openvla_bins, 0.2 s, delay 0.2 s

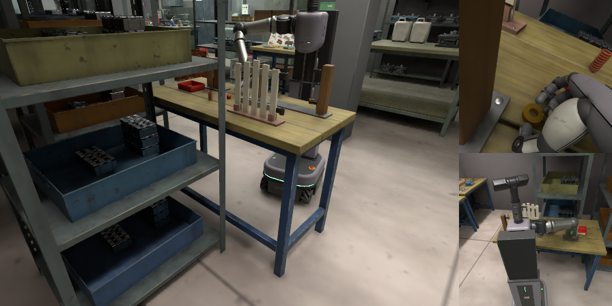R 88 -327 1661, 30 95 8, -77 29 -57, 20, tips 14 17 91, 14 62 91, 6 37 62, -9 34 55. Base. Camera 1273, 1 -89 -46

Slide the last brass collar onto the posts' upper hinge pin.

128 128 128 128 128 128 43 128 128 128 128 128 128 128 128 128 128 128 128 128 128 128
